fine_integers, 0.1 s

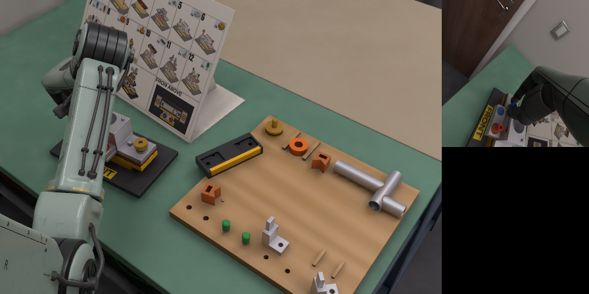R 595 250 136, 14 -1 -99, 30 95 3, 1, tips 20 42 148, 22 70 150, 8 54 76, -13 52 67. Base. Camera 15 -265 819, 64 25 -73, 36 -93 -1
59531,25001,13624,4589,29638,189,69,1972,4195,14843,2177,6960,15018,833,5388,7624,-1340,5154,6744,0,0,0

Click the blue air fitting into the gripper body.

59537,25007,12012,4609,29637,187,0,2064,4828,14716,2278,6259,14809,829,5353,7645,-1335,5069,6799,1,0,1
